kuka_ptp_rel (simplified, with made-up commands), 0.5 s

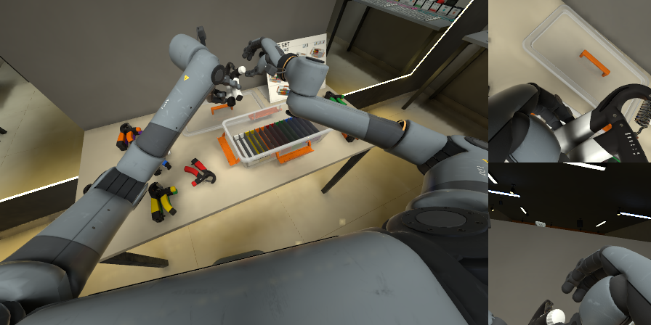R joints 35 68 -40 117 4 -31 102, 660 -141 392, 57 54 -62, 79 -14 59, 36, tips 17 20 123, 26 73 124, 6 73 125, -13 40 66. L joints 53 13 -32 90 38 -90 137, 660 -81 302, 21 -84 -51, -39 -55 74, 51, tips 17 -12 123, 26 -78 125, 6 -82 124, -13 -42 57. Torso joints 673. Base. Camera 120 -15 656, 55 -11 -83, -20 -98 0

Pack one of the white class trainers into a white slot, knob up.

R: PTP_REL {A1 1.04, A2 -8.79, A3 -2.04, A4 -6.70, A5 -5.53, A6 -0.36, A7 -1.09}
R: GRIP(21.5)
R: SET_thumb({thumb_x 0.1, thumb_y 6.1, thumb_z 0.1})
R: SET_index({index_x -0.7, index_y -7.0, index_z 0.0})
R: SET_middle({middle_x 0.0, middle_y -8.8, middle_z 0.0})
L: PTP_REL {A1 -0.04, A2 -0.01, A3 -0.04, A4 0.19, A5 -0.07, A6 -0.09, A7 0.10}
L: GRIP(36.6)
